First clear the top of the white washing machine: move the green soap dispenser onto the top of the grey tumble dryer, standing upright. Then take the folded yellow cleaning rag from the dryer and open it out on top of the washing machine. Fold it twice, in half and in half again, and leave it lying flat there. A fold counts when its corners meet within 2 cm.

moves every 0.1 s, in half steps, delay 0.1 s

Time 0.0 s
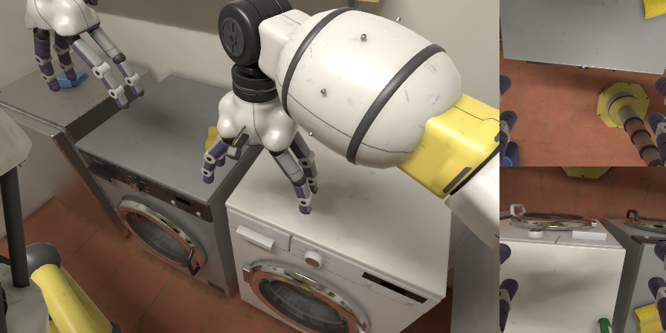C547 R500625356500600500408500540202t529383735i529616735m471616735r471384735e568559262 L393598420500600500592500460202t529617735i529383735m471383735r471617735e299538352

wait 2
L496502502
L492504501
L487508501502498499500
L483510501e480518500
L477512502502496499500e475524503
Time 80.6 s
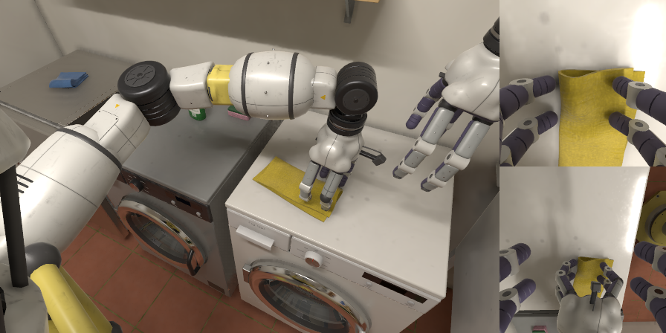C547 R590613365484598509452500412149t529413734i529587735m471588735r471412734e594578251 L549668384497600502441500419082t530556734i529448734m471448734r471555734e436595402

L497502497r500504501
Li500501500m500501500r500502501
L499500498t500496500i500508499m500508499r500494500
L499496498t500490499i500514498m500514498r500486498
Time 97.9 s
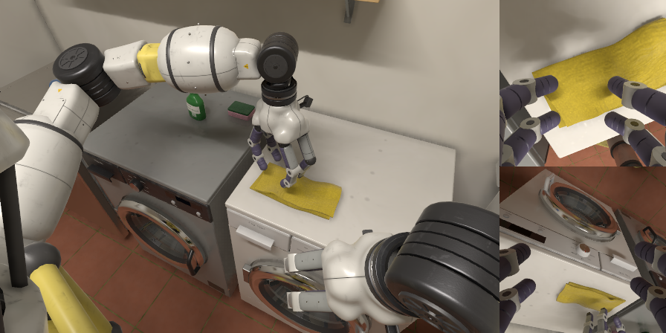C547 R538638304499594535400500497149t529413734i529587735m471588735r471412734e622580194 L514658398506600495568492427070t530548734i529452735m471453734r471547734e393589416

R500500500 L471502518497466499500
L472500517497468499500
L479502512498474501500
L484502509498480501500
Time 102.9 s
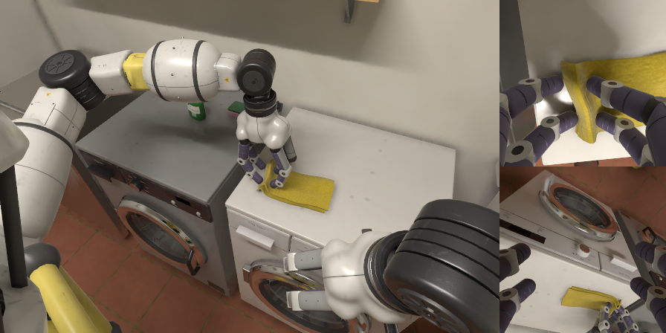C547 R538638304499594535400500498149t529413734i529587735m471588735r471412734e622580194 L508669401509599495586490450032t529517735i529460735m471483736r471533734e383593418

L499508498m500507499
Lm500507499
Lm500508499
Lm500508499
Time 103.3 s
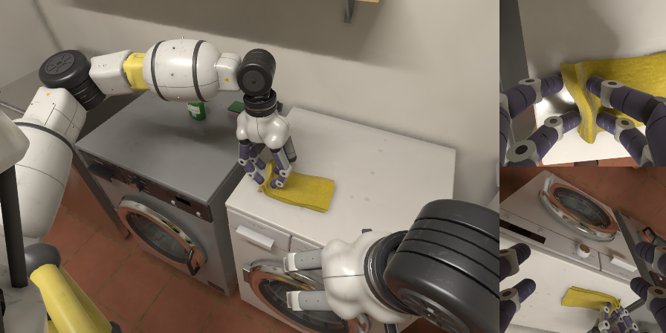C547 R538638304499594535400500498149t529413734i529587735m471588735r471412734e622580194 L508669401509599495586490451032t530517735i529460735m471487736r471533734e383593418

L500508500m500508499
Lt500495498i500507498m500509496r500493498
Lt500486494i500521494m500521489r500480493
Lt500478490i500533489m500532482r500468488
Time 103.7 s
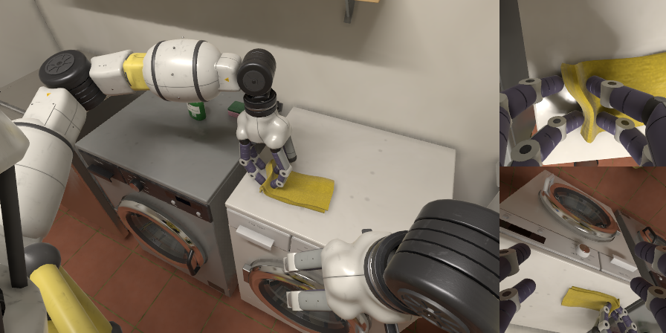C547 R538638304499594535400500498149t529413734i529587735m471588735r471412734e622580194 L508669401509599495586490450016t529511732i529469732m471492734r471529732e384593418

Lt500479490i500531489m500533481r500468488
R500500500 Li500526490m500533481r500469488
L500506500t500483492m500534481
L500508500
hold
Lt500483492i500525490
hold
hold
L500508500
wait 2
L505492498502498505500
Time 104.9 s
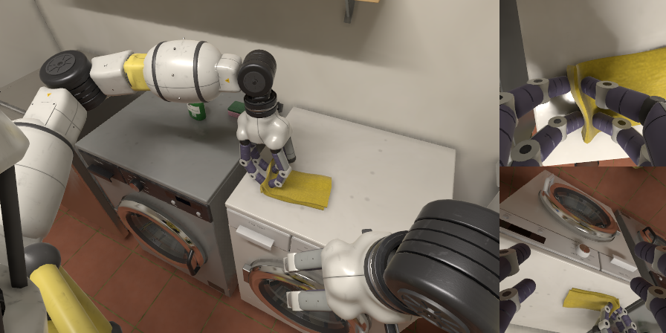C547 R538638304499594535400500498149t529413734i529587735m471588735r471412734e622580194 L508669401509599495586490450010t529508731i529472732m471492734r471526732e384594418

L513476494505496511500
L522462490508496514500r500470488
L524454489508496514500
L519460494508496512500
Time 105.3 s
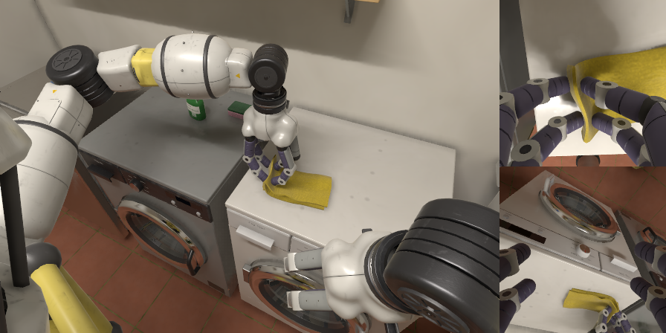C547 R538638304499594534400500498149t529413734i529587735m471588735r471412734e621580194 L511663400501600499588498452010t529507731i529472732m471492734r471526732e393588415

L514472496504496509500
L506486499
hold
hold
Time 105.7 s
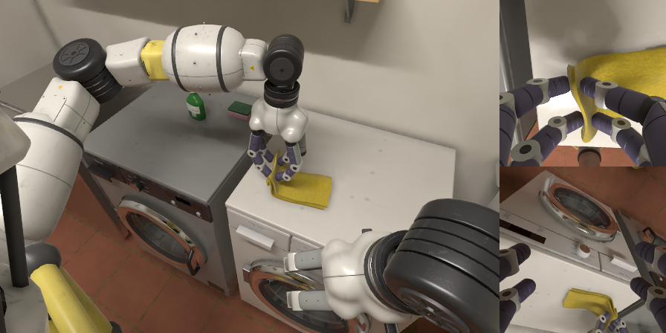C547 R538638304499594535400500498149t529413734i529587735m471588735r471412734e622580194 L512659400497600500588503453010t529507731i529472732m471492735r471526732e399585413

hold
L516484493505500511500
L532470488510500522500
L550458480513502529500
L552462479516502535500i500526489m500536480e644454429
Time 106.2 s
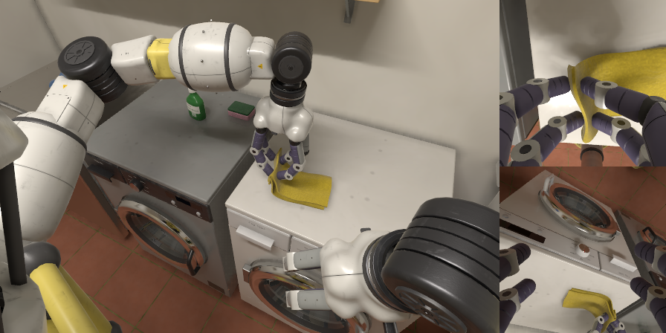C547 R538638304499594534400500498149t529413734i529587735m471588735r471412734e621580194 L517654398485599505587515453010t529507731i529472732m471491735r471525732e413580408

L552476479516502536500t500484493r500471489e646452415
L555494475516500536500i500527489e646456401
L556512477516500536500e641470395
L552524479517500532500m500538479r500472489e634486394
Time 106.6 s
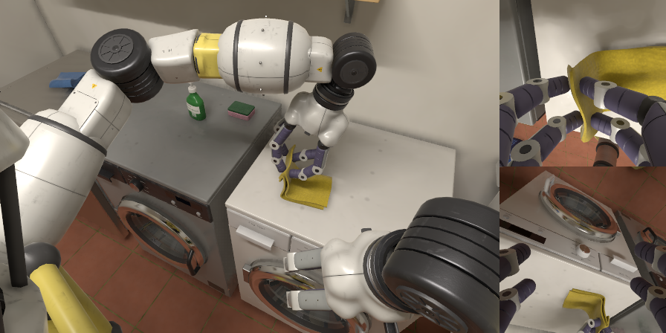C547 R538638304499594534400500498149t529413734i529587735m471588735r471412734e621580194 L526651394461591512580540455009t529505730i529471733m471490736r471523731e441573390

L548536481514502527500i500528488r500472489e615494400
L541544484513502518500t500485493e587508421
L532542488509502511500i500529488
L523534492508502507500t500485493m500540478
